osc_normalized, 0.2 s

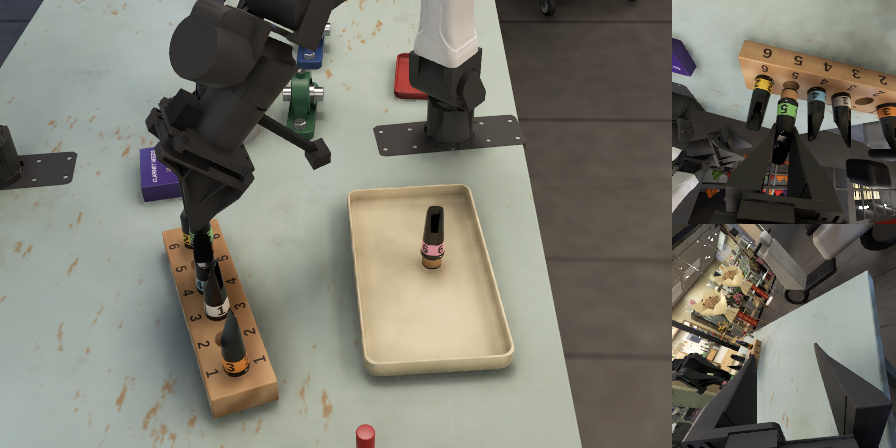R 278 -365 122, 85 47 -25, 24 -76 -61, 75. L 294 -23 101, 15 -65 -74, 97 22 0, 21. Camera 972 61 681, -74 7 -67, 11 99 -2

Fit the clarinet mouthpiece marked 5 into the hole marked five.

[0.000, 0.000, 0.000, 0.000, 0.000, 0.000, -1.00, 0.012, -0.028, -0.033, -0.004, -0.005, 0.000, 0.57]
